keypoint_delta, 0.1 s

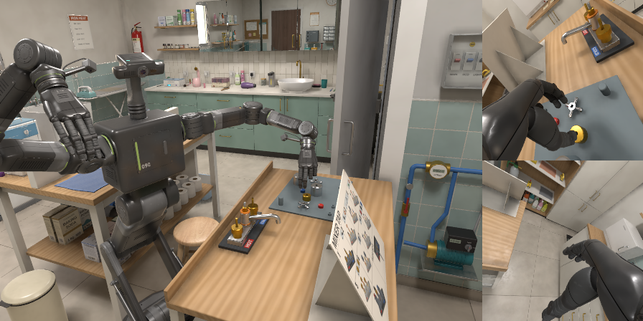R -366 238 700, 0 100 0, 72 0 -69, 96, tips 15 -12 123, 21 106 124, 4 106 125, -13 107 122, -28 104 102. L 235 605 1239, -1 100 -5, 18 5 98, 50, tips 15 -14 124, 24 -79 125, 6 -79 125, -10 -40 66, -21 -39 60. Base. Camera 703, -1 37 93, 100 4 0

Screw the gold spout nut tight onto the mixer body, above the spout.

R500500500 L520504515491500504510500493t500500500i500500500m500500500r500500499l500500500 B500500500
